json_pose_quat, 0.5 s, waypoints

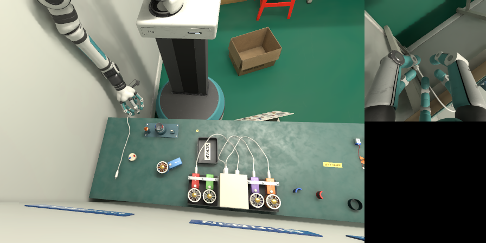R 366 -200 738, 42 35 -84, 86 15 50, 39, tips 0 -28 146, 26 -9 147, 16 22 147, -16 22 147, -27 -8 147. Base. Camera 775 255 1681, -36 -18 -92, -16 98 -13
{"arm": {"position": [0.366, -0.200, 0.738], "rotation": [0.061, 0.588, 0.756, 0.280], "gripper": 0.039, "thumb": [0.000, -0.028, 0.146], "index": [0.026, -0.009, 0.147], "middle": [0.016, 0.022, 0.147], "ring": [-0.016, 0.022, 0.147], "little": [-0.027, -0.008, 0.147]}, "base": [0.000, 0.000, 0.000]}

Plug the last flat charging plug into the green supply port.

{"arm": {"position": [0.383, -0.215, 0.720], "rotation": [0.081, 0.584, 0.764, 0.262], "gripper": 0.040, "middle": [0.016, 0.023, 0.147], "ring": [-0.016, 0.023, 0.147]}}
